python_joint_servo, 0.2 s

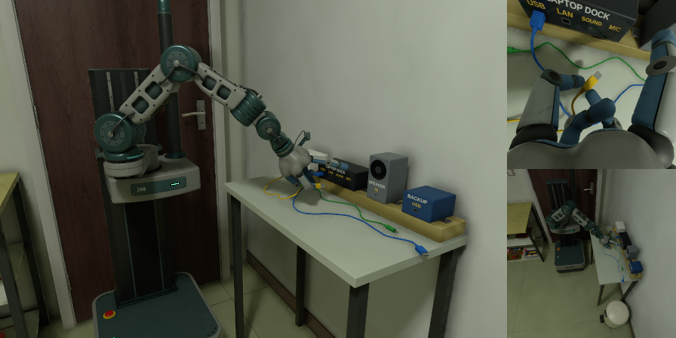R joints 21 -80 39 95 -14 11 99, 439 469 62, 8 59 -80, 85 -46 -26, 8, tips 0 -29 156, 118 0 143, 0 -2 147, 24 0 99. Torso joints 550. Base. Camera 1255 -162 421, -85 44 -28, 46 89 -1
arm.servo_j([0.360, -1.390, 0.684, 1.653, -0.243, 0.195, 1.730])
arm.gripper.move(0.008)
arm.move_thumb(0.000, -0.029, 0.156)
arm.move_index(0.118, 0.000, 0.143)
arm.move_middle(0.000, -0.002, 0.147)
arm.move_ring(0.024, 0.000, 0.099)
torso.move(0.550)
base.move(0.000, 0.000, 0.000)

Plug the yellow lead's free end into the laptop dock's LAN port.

arm.servo_j([0.332, -1.331, 0.718, 1.592, -0.353, 0.258, 1.613])
arm.gripper.move(0.000)
arm.move_thumb(0.000, -0.019, 0.152)
arm.move_middle(0.000, -0.008, 0.143)
arm.move_ring(0.023, 0.000, 0.099)
